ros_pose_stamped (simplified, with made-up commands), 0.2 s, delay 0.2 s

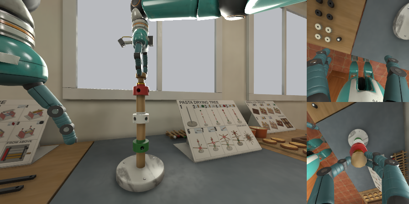R 529 -194 356, 0 0 -100, 83 -55 0, 29, tips 0 -23 145, 12 23 146, -12 24 146. L 418 64 193, 0 0 -100, 0 -100 0, 126, tips 0 75 145, 12 -74 147, -12 -74 147. Base. Head -31 0. Camera 186 -45 254, 86 -51 0, -51 -86 0
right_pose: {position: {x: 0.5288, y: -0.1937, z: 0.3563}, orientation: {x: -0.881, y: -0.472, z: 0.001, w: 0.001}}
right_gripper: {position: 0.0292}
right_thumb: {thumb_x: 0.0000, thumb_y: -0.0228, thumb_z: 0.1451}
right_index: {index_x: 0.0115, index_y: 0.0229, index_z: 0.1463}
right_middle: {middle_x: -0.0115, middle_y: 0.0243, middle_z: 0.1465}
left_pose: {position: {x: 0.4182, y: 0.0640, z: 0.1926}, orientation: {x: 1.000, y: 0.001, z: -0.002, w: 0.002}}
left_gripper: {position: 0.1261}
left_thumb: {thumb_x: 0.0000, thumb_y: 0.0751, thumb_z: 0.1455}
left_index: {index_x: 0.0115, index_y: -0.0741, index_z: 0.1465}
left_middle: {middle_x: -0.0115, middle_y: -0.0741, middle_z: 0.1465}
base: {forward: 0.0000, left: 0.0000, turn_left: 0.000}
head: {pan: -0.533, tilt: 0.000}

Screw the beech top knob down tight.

right_pose: {position: {x: 0.5272, y: -0.1957, z: 0.3560}, orientation: {x: -1.000, y: -0.029, z: 0.001, w: -0.001}}
right_gripper: {position: 0.0143}
right_thumb: {thumb_x: 0.0000, thumb_y: 0.0021, thumb_z: 0.1340}
right_index: {index_x: 0.0115, index_y: 0.0039, index_z: 0.1393}
right_middle: {middle_x: -0.0115, middle_y: 0.0022, middle_z: 0.1394}
left_pose: {position: {x: 0.4177, y: 0.0637, z: 0.1923}, orientation: {x: 1.000, y: 0.001, z: -0.002, w: 0.002}}
base: {forward: -0.0001, left: -0.0002, turn_left: 0.000}
